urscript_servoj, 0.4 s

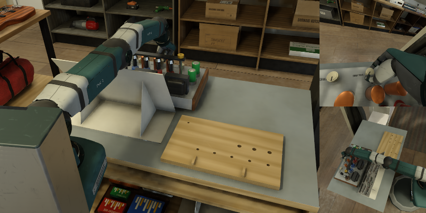R joints 13 81 22 46 40, 848 -150 92, 10 37 -92, 70 -69 -20, 12, tips 15 28 124, 15 64 125, 7 45 64. Torso joints 648. Base. Camera -436 -345 767, 80 13 -59, 14 -99 -3
servoj([0.2294, 1.4178, 0.3827, 0.8004, 0.6940])
rq_move(224)
set_thumb([0.015, 0.028, 0.124])
set_index([0.015, 0.064, 0.125])
set_middle([0.007, 0.045, 0.064])
set_torso([0.648])
set_base([0.000, 0.000, 0.0000])

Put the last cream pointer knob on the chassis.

servoj([0.2298, 1.4163, 0.3908, 0.7928, 0.6939])
rq_move(255)
set_thumb([0.016, 0.035, 0.122])
set_index([0.016, 0.058, 0.124])
set_base([0.000, 0.000, 0.0002])
